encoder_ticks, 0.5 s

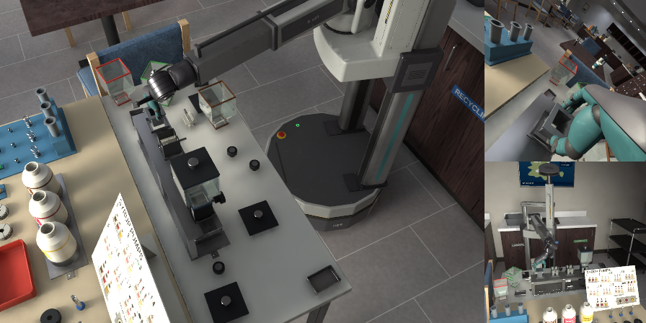R joints -26 87 248 -37 -92 98, 750 221 206, 0 0 -100, 31 -95 0, 52, tips 15 15 122, 23 82 123, 6 82 123, -8 29 64, -17 31 56. Torso joints 689. Base. Camera 617 1307 1322, -9 -59 -80, -99 16 -1
1750,3034,248,1632,998,3166,52,15,15,122,23,82,123,6,82,123,-8,29,64,-17,31,56,689,0,0,2048

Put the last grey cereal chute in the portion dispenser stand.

1749,2998,255,1630,1022,3184,37,17,35,118,23,74,123,6,69,120,-8,29,63,-16,31,57,689,0,0,2048
